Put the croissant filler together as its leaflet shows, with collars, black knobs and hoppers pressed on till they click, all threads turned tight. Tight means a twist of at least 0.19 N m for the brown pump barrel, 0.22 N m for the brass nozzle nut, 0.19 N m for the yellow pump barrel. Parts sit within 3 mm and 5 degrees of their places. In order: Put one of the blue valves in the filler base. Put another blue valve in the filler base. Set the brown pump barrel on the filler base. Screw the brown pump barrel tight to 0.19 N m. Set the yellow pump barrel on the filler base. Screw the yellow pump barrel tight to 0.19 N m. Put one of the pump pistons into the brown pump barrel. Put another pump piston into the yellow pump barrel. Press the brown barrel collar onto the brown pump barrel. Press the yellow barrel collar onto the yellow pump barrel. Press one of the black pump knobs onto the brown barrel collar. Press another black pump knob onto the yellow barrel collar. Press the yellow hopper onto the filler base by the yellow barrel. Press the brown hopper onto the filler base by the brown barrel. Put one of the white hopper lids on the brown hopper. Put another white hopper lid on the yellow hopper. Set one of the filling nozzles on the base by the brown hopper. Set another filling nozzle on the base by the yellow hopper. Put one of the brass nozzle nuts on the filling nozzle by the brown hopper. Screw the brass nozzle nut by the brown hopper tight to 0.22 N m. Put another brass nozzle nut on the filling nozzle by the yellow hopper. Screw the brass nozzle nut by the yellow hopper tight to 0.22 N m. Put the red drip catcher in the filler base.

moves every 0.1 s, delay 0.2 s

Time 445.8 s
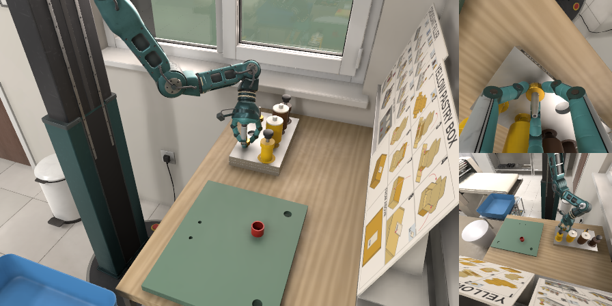C538 R515686504500600500518500598026t500478652i518510652m481511652e456624500

R500499499500499500500t500524487i473484482m528483481
R500499499500496500500t500511496i488493494m513492494
R500499499500480500500t500499500i500500501m500500501
R500499500500462499500t500499500i501500500m499500500
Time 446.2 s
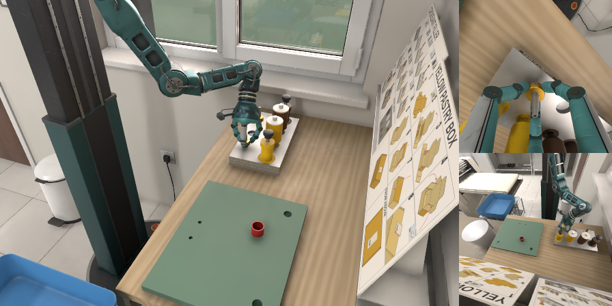C538 R515686504499600500518500598027t500478652i518511652m481511652e457624500

R499500500500452499500t500498500i501500500m499501500
R499500499500450500500t500499499i501500499m498501499
R500500499500450500500t500497499i503501499m497502499
R500500500500450500500
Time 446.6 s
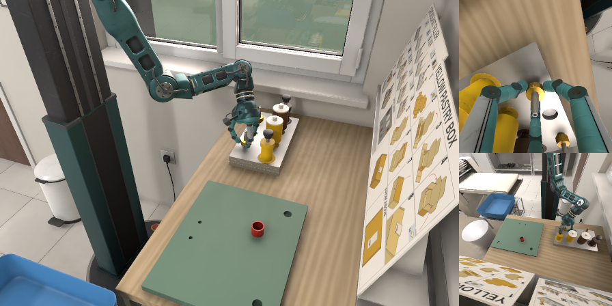C538 R515686504500600500466500594032t500475653i521512653m479512653e449627498

R499500500500450500500
R499500500501451500500
R499500499501451499500
R500500499500454499500i501501500
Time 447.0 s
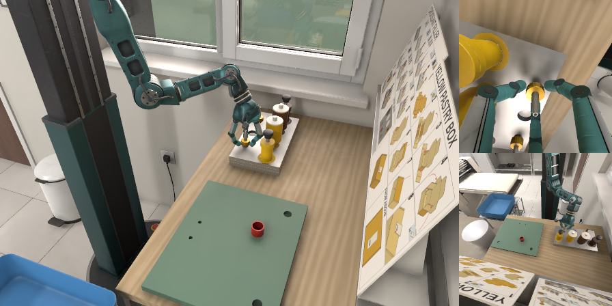C538 R515686504499600500413499549037t500473652i523513652m476514652e439630493

R501500499500470499500
hold
hold
hold
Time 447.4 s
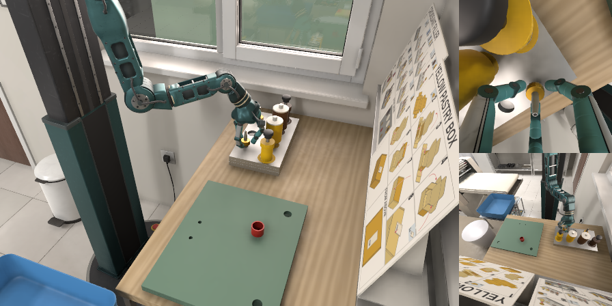C538 R515685504500600500400500497038t500473652i524514652m476514652e433632490

Rt500502500i499499500m502499500
Rt500504500i497498500m503498500
hold
R500500500500504500500t500504500i497498500m503498500
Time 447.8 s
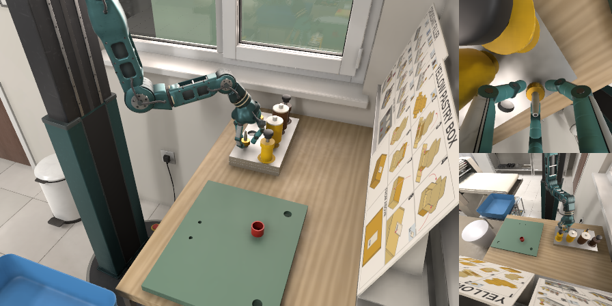C538 R515686504500600500400500498036t500474652i523513652m477513652e433632490

R500500500500521500500t500499500i497498500m503498500
R499500500499538501500i497498500m504498500
R500500500499547500500i497498500m499500500
R501500500500549500500t500511496i489494495m511493495
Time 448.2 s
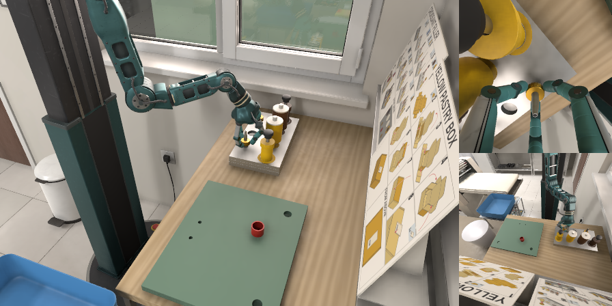C538 R515686504499600500403499525032t500474652i520512652m479512653e435631491

R501500500500550500500t500521491i478487487m524486486
R501500501500550500500t500528485i469482477m533481476
R501500500499550500500t500526486i470483478
R501499500500549500500
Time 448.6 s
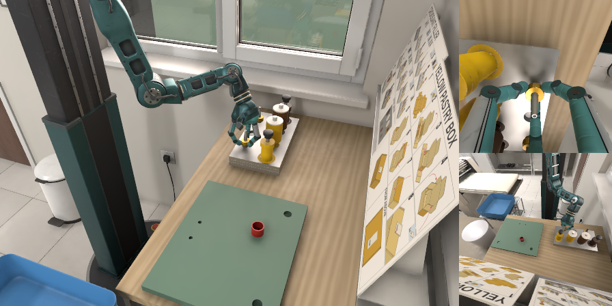C538 R515686504500600500436499577027t500477652i518510651m480511652e441630494

R501499500500549500500m532482478
R501499500500547500500
R501499499500530500500
R501499499500512501500
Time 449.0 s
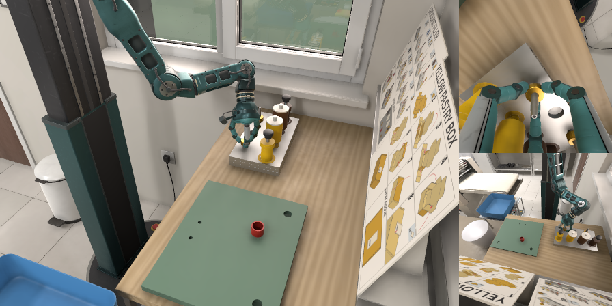C538 R515686504500600500509500600026t500478651i517510651m481511652e455625499

hold
hold
Rt500519491i477487486m525486485
R500499499501496500500t500507497i491495496m509495496
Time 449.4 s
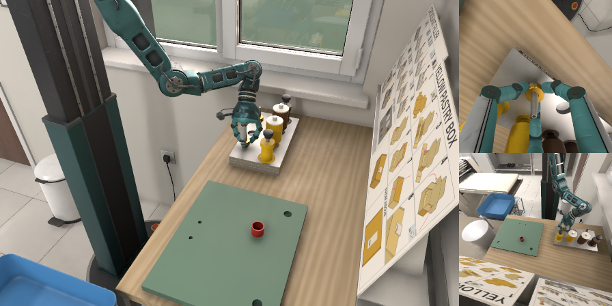C538 R515686504499600499520501598026t500478651i517510651m481511652e457624500

R500499499501479500500t500499500i501500500m499500500
R500499499501461500500t500499500
R500499499501452499500t500498500i501501500m499501500
R500500500500450499500t500498500m499501500
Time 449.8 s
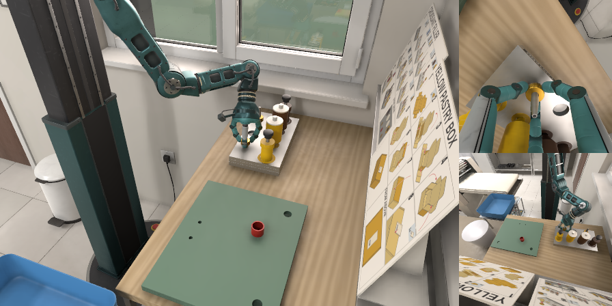C538 R515686504499600500492500600031t500476652i520511652m479512652e452626499

R500500500500450500500i500500499
R500500500500450500500
R500501500500451500500t500501499
R499501500500451499500t500501500
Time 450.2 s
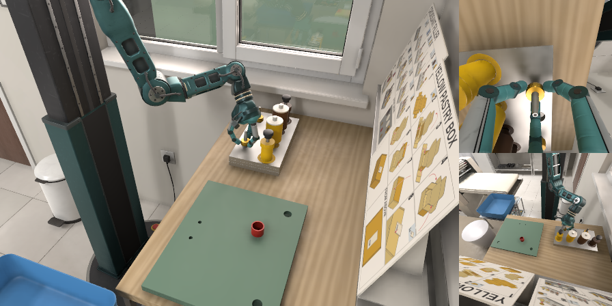C538 R515686504499600500429499570033t500474652i521512652m478513652e441630494

R499500499501451499500
R500499499501454499500
R501499499500470499500
hold
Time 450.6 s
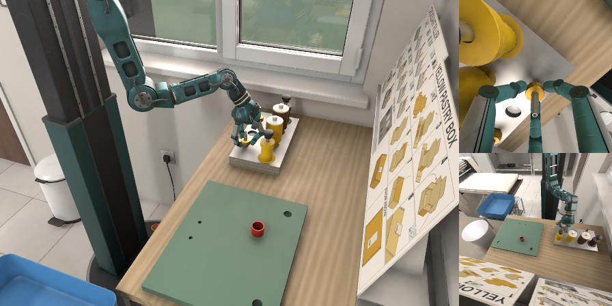C538 R515686504500600500400500508033t500475652i521512651m478513652e434632490

R500501500500498500500m499500500
Ri501501500
hold
Rt500501501i500500501m502499500
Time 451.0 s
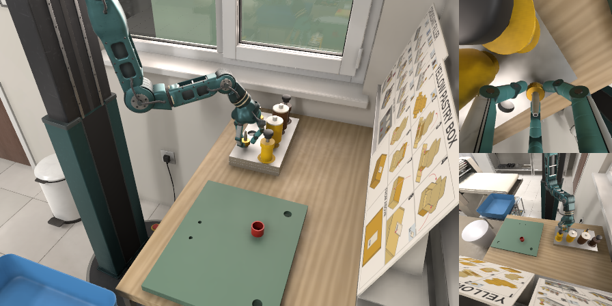C538 R516686504500600500400500498034t500475652i522512651m478513652e433632490

Rt500503501i498499501m504498500
Rt500503501
R500500500500501501500t500499500i497498500m504498500
R500500500500504501500t500499500i496498500m499500500
R499500500500520500500t500511495i488493494m512493494
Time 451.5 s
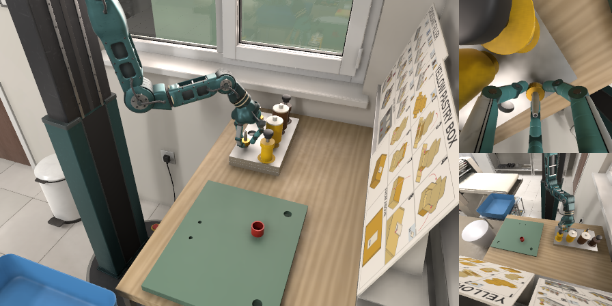C538 R515686504500600500400500498031t500476653i521512652m479512653e433632490

R499500500500538500500t500522490i476486486m525486485
R500500501500547500500t500524489i475486484m527485484
R500500501499550500500t500524488i475486484m527484483
R500499500499550500500t500526487i473484481m529483480
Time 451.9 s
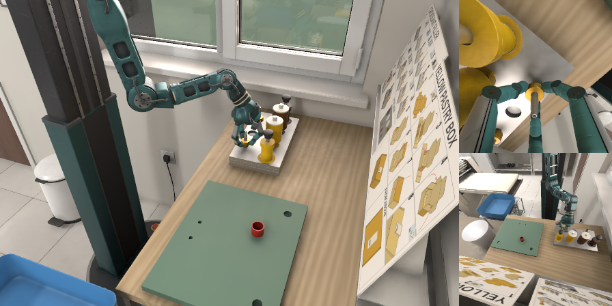C538 R515686504500600501409499542027t500477652i518510652m481511652e436631492

R500499500500550500500t500528485i470483478m532481477
R501499500500549500500
R500499500500549500500t500522489i476486485m526485484
R500499500500549500500
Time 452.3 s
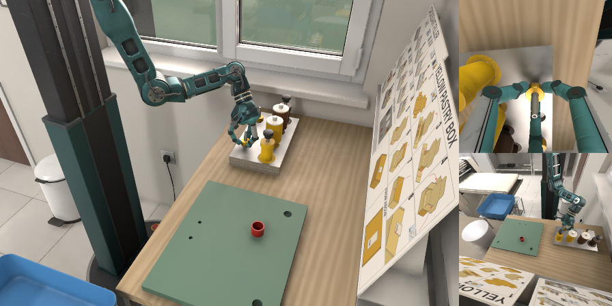C538 R515686504500600500459500591026t500478652i518510651m481511652e446628497

R500499499500546501500i477487486m525485485
R500499499500530501500t500520490i478488487m524486486
Rt500523488i475486484m527485483
R500499499500502500500t500525487i472484481m530483480
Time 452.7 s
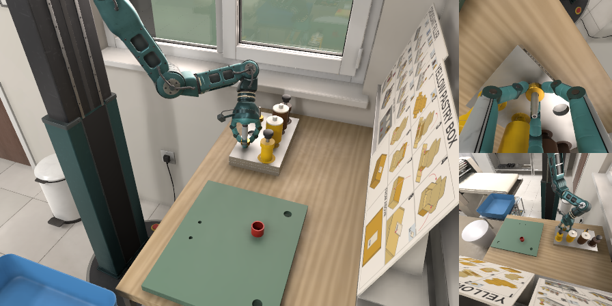C538 R515686504500600500518500598027t500478652i518510651m481511652e456624500

Rt500523488i475486484m527485483
Rt500525486i472484481m530483480
Rt500520490i477487486m524486485
Rt500507497i492495496m509495496
R500499499500496500500t500499500i501500500m499500500
R500499499500479500500t500499500
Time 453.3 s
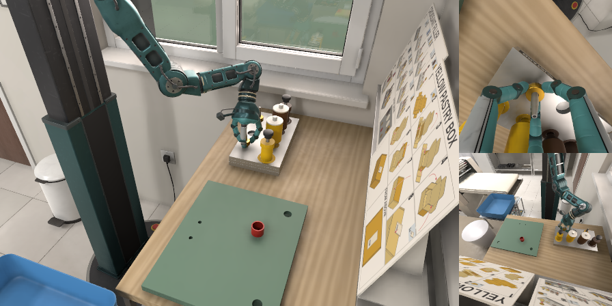C538 R515686504500600500519500598027t500478652i518510652m481511652e457624500

R500500499501462500500t500498500i501501500m499501500
R499500500501452500500t500498500i501500500m498501500
R499500500500450500500t500497500i501501500m498501500
R499500500500450499500
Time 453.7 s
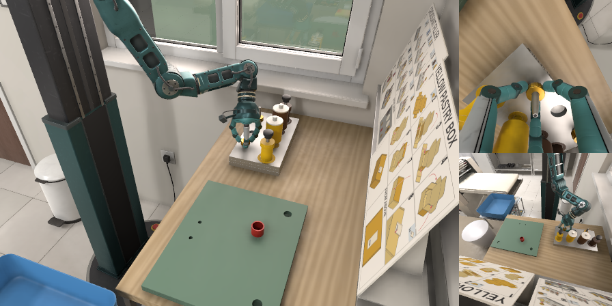C538 R516686504499600501484499599032t500475652i521512652m479512652e450627498

R500500500500451499500i502501500m498501500
R500500500500451500500i502501500
R500500500500451500500i502501500
R499500499500450500500
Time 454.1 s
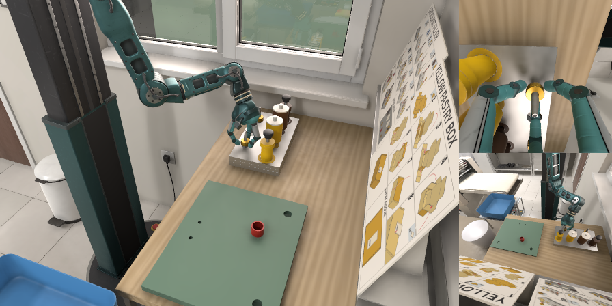C538 R515686504499600500428500570036t500473652i522513652m477513652e441630494

R500500499500454499500t500499500
R501500499500470499500
hold
hold
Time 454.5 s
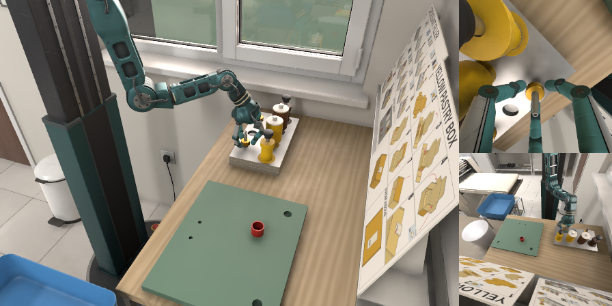C538 R515686504500600500400500502038t500472652i524514652m476514652e434632490

hold
Rt500505500i496498500m504498500
hold
Rt500505500i496498500m504498500
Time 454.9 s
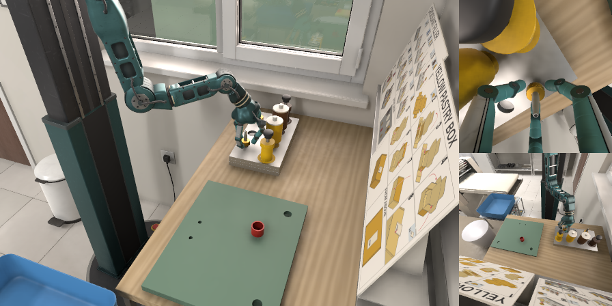C538 R516686504500600500400500498039t500472652i524514652m476514652e434632490

R500500500501504500500t500505500i496498500m504498500
R499500500500520500500t500501500i499500500m501500500
R499500500500538500500t500510496i487493494m513492494
R500500500500547500500t500521489i476486485m525485484
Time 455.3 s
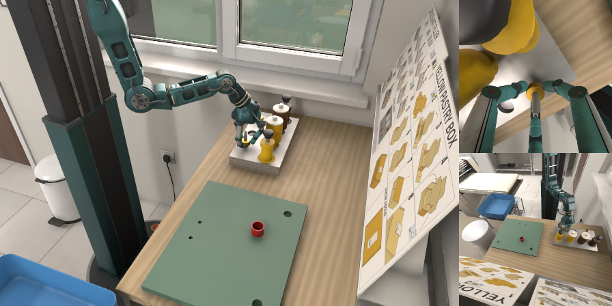C538 R515686504500600500400500503031t500477653i520512653m479512653e434632490

R500500500500550500500t500529484i468482477m533481476
R500499500500550500500
R500499500500550500500t500527485i470483479m531482478
R500499500500550500500
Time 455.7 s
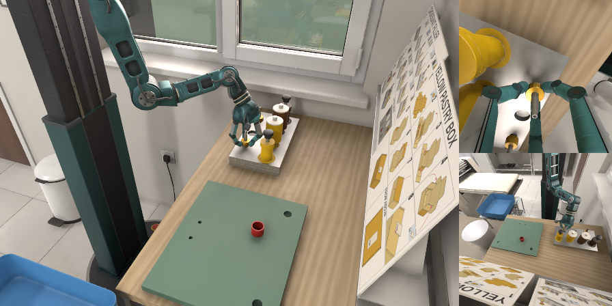C538 R515686504500600500423500564026t500478652i518510651m481511652e441630494

R500499500500549501500
R500499500500549501500
R500499500500546501500
R500498499499530500500
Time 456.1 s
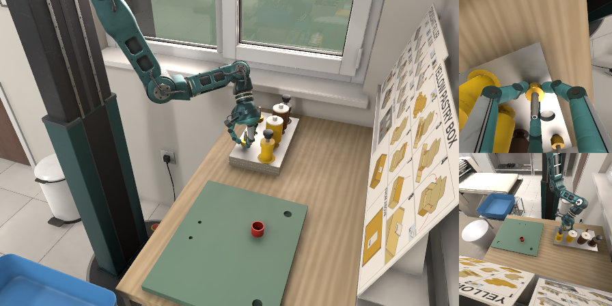C538 R515686504500600501484499599026t500478652i518510651m481511652e452626499

hold
hold
hold
Rt500514494i484490491m517490491
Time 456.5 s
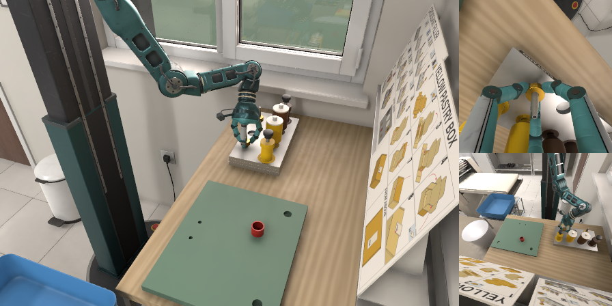C538 R515686504500600500519500598026t500478652i518510651m481511652e457624500

R500499499500496500500t500499500i499500500m501500500
R500499499501480500500i501500500m499500500
R500499499501462500500t500499500i501501500m499501500
R499499500500452500500t500499500m498501500
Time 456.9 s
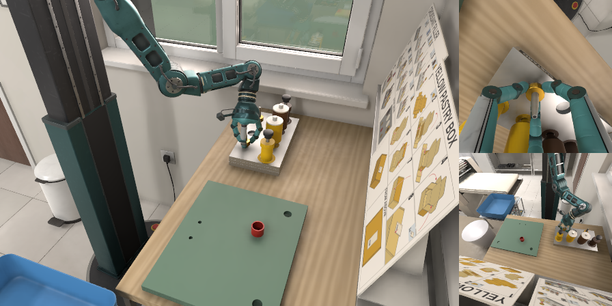C538 R516686504500600500515500599029t500477652i519511652m481511652e455625499

R499500500500450500500t500498499i501501499
R499500500500450499500t500497499m499501499
R500500500500450499500t500498500
R500500500500450500500t500499500
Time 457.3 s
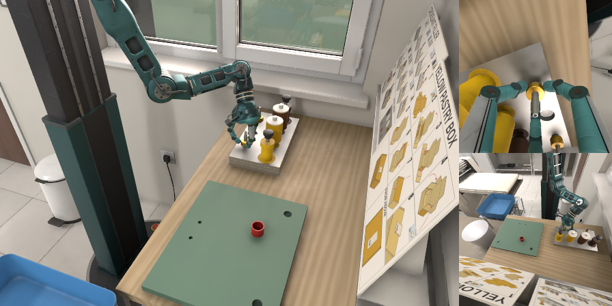C538 R515686504499600500450499586033t500475652i521512652m478512652e444629496

R499500499500451500500i501501500m499501500
R499500499500451499500i502501501m499501501
R500500499500454499500t500499501
R501500499500470499500
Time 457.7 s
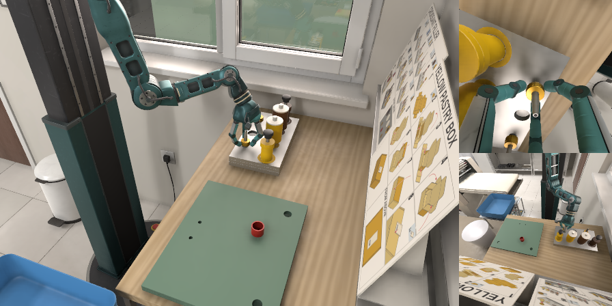C538 R515686504499600500409499541035t500473652i522513651m478513651e437631492

Rm499500500
hold
hold
Rt500505500i496498500m504498500
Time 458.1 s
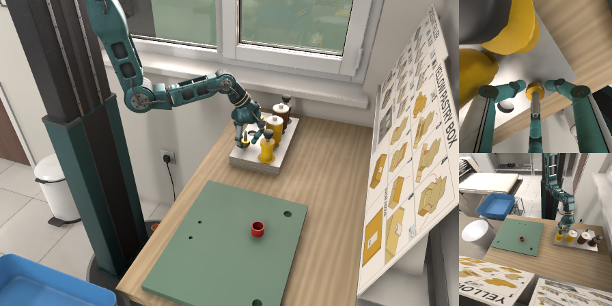C538 R515686504500600500400500497038t500472653i523514652m476514652e433632490

hold
Rt500506500
R500500500500504500500t500503500i496498500m504498500
R499500500500520501500t500500499i499499500m501500500
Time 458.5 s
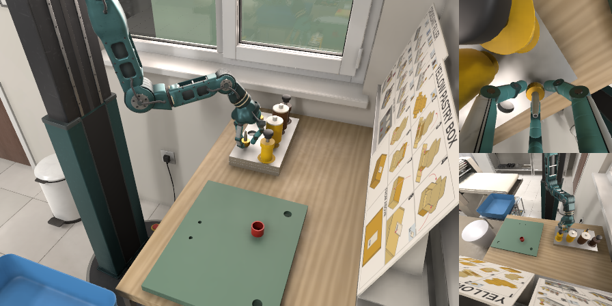C538 R515686504500600500400500498032t500476653i521512652m479512652e433632490

R499501500500538501500t500511495i488493494m513493494
R500500501500547500500t500522489i476486485m525486485
R500500500500550500500t500530484i469482478m533481477
R500499500500550500500
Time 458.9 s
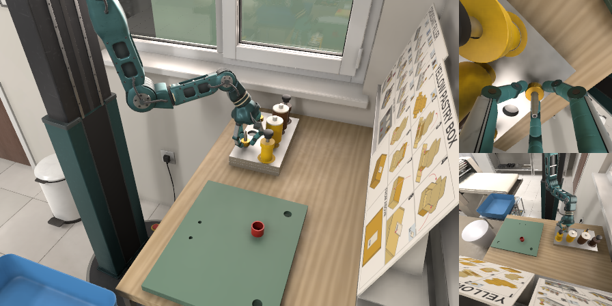C538 R515686504499600500406499533028t500477652i519511652m480511652e436631492

R500499500499550500500m531482478
R500499500499549500500
R500499500500549500500
R500499500500550500500
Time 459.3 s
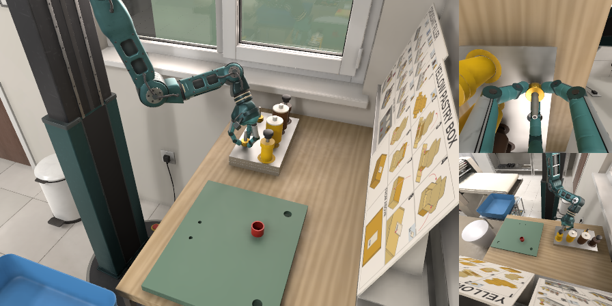C538 R515686504500600500451500587026t500478652i518510651m481511652e446628497

R500499500500546501500
R500499499500530501500
hold
hold
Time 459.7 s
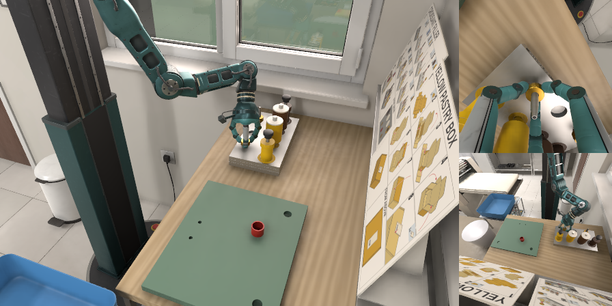C538 R515686504500600500509500600026t500478652i518510651m481511652e455625499

hold
Rt500514494i484490491m517490491
R500499499500496500500t500499500i499500500m501500500
R500499499500479500500i501500500m499500500
